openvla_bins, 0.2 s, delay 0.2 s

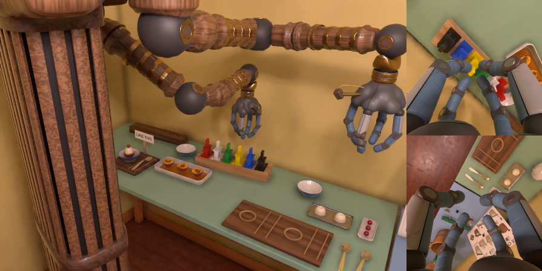R 466 21 959, -1 90 43, 72 -30 63, 55, tips 0 -37 179, 27 0 179, 0 37 179, -27 0 179. L 192 -9 1557, 0 90 43, -42 39 -82, 30, tips 0 25 179, 20 0 179, 0 -25 179, -20 0 179. Base. Camera 898, 1 -90 -43

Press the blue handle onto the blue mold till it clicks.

128 128 128 128 128 128 72 128 128 128 128 128 128 128 128 128 128 128 128 128 129 127 128 128 128 39 128 128 128 128 128 128 128 128 128 128 128 128 128 128 128
